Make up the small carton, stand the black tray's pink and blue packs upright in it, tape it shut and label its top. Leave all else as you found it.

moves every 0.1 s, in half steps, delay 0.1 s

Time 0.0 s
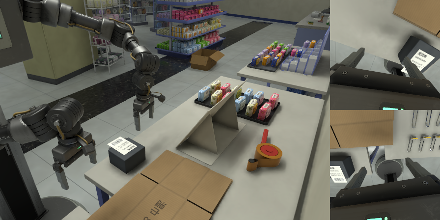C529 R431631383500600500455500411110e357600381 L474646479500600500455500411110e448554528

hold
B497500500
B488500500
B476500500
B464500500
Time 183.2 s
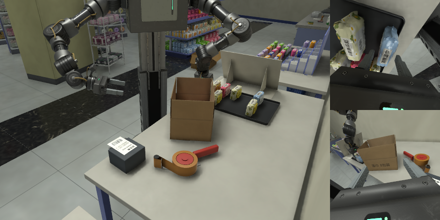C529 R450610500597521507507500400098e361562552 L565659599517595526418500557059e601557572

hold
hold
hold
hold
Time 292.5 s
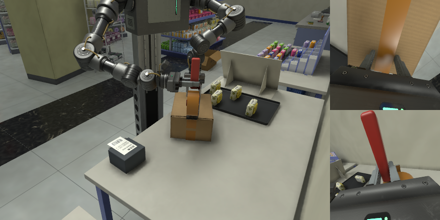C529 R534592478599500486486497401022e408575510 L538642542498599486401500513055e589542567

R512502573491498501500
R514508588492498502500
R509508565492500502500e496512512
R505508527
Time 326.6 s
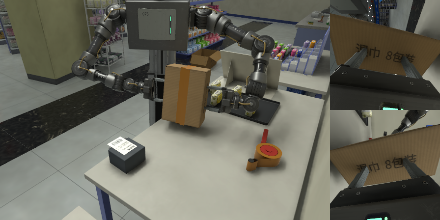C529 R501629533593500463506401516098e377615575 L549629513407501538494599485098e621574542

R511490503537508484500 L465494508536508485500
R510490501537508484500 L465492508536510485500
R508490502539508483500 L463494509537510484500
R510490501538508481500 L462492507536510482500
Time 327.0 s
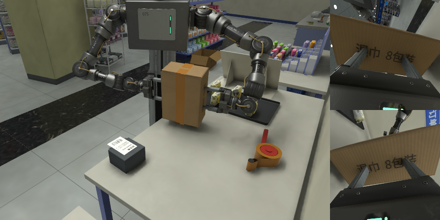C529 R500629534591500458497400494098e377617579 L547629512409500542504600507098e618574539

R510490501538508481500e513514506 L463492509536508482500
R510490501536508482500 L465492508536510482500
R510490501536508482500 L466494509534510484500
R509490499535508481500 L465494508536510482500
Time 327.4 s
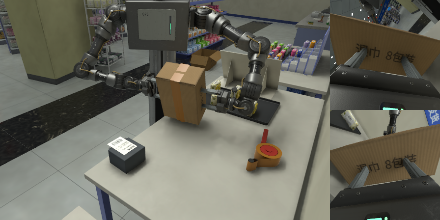C529 R498629536588500453484406470098e376619584 L544629512411501546517594531098e613574534

R509494499537506480500 L463498509535508481500
R509496499536506478500 L464500510535510481500
R509498499534506479500 L464502510535510481500
R509498499534506479500 L464502510533510482500
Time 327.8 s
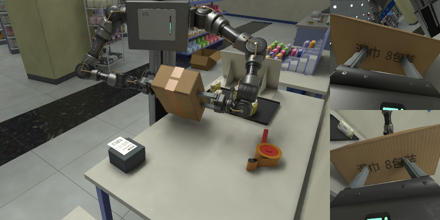C529 R497630537586500449470419449098e377622589 L541629511414501550531580551098e608574530

R508502498534506479500 L464506510532510480500
R510504496534506479500 L466508509531510478500
R510508496536508478500e519512507 L466512509533508477500
R510510496536506478500 L467514511532508476500
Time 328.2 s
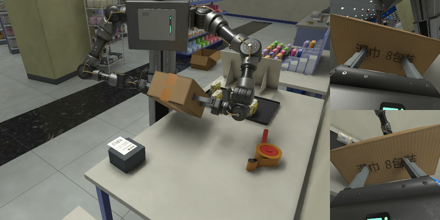C529 R496632538583501444457438435098e378624594 L539632510416502555544561566098e600574525

R508512498536506478500 L467518511532510476500
R510514496534506479500 L467520511529508475500
R511514495535504481500 L470524512528506473500
R513520494537504484500 L475528513526504470500
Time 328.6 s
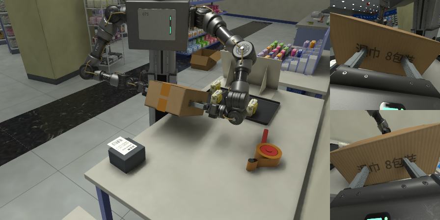C529 R494637540580503440445462425098e379626599 L536636509419503558555537575098e592576521

R514526492538502486500 L480534513522502468500
R515530491539502488500 L482538513520502467500
R514536489537502496500 L481544512513500464500
R513540490535502504500 L481548512504500465500e481510495
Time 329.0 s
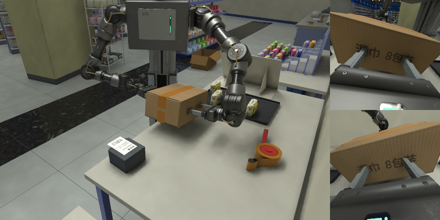C529 R494644540578513439441488421098e380627601 L536643509420512558560512579098e586578519

R513538490528502511500 L481548512495500468500e488512500
R513532490520500514500 L481542512491502477500
R514524489512500512500e516500469 L484534512491502485500
R514522489509500511500 L482532513491502489500
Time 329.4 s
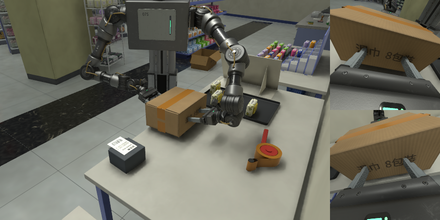C529 R493654541576532443440500420099e380627599 L536653509424531557560500580099e584580519

R514518489505500509500 L482528513493500493500
R513512487 L478520511497500495500
R513504487500500500500 L478512511
L480506513
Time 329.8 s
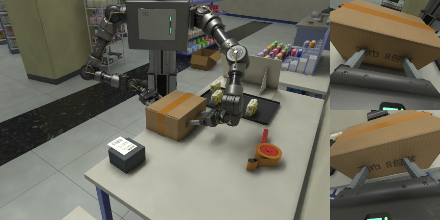C529 R493658541573540445440500420099e380626596 L536657509426540555560500580099e585581520

hold
hold
hold
R502496499 L494502501
R483492510 L510500489
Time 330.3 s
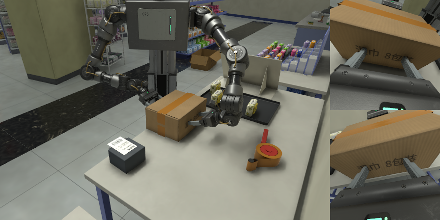C529 R493659541573540445440500420099e380626596 L536658509427540555560500580099e585581520

R459486530499500498500 L533488470502500503500
R443474542498500497500 L554468458502500503500
R459478532 L541436468
R483488515 L519420488
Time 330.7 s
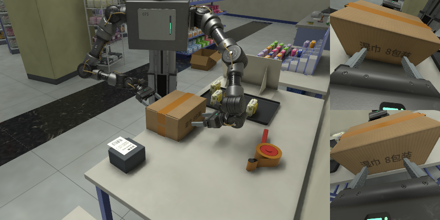C529 R487656545574538444440500420099e374624601 L542656504426538556560500580099e581579518

L503440498
L503474501
L500496500
hold
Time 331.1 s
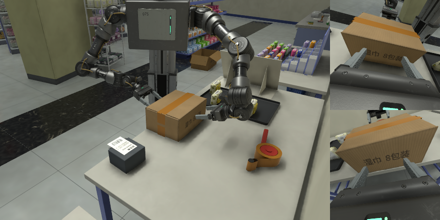C529 R485655547574538444440500420099e372623603 L544645502426538556560500580099e586570517

hold
hold
R500498500 L501498502
R500490500e499488494 L500490500e494492499
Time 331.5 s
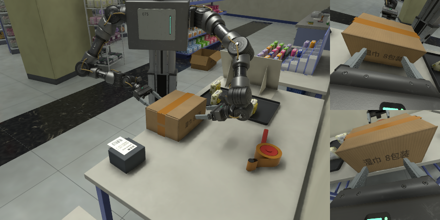C529 R485655547574538444440500420099e372623603 L544644502426538556560500580099e586570517

R499476498e500474496 L500476500e494476499
R498458501e499458498 L498458501e497460499
R498446501e497452499 L499446503e504448500
R501442502e499452498 L500442500e506444499
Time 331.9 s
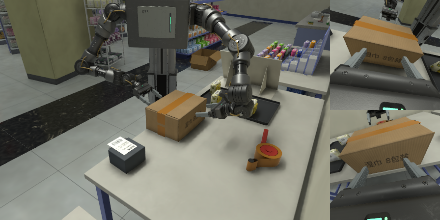C529 R485650547574538444440500420099e372618602 L544640502426538556560500580099e586566517

R500448500e499454498 L500448500e504448500
R500454500e500456500 L500454500e500454500
R499458498e500456500 L500456500e497456499
R500462500e501456502 L500460500e494458499
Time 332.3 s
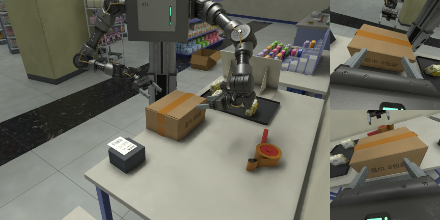C529 R485638547574538444440500420099e371606602 L544628502426538556560500580099e587553517

R500474500e503464501 L500474500e493470500
hold
R500498500
hold
